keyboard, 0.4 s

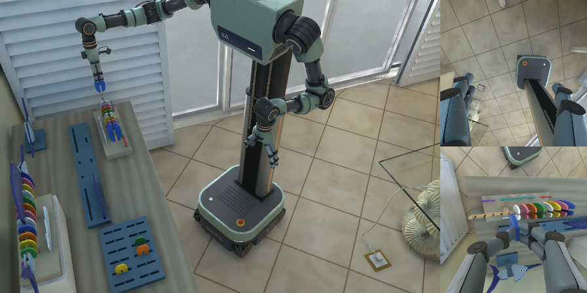R -526 1090 1482, 8 98 -19, 38 -21 -90, 0, tips 0 -3 143, 12 14 147, -12 14 147. L 192 1156 1085, 0 100 0, -72 0 69, 126, tips 0 75 145, 12 -74 147, -12 -74 147. Base. Camera 1375, 2 72 70, 100 -3 0

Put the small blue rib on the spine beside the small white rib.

R> d2 f48 s7 i1 e1 l1
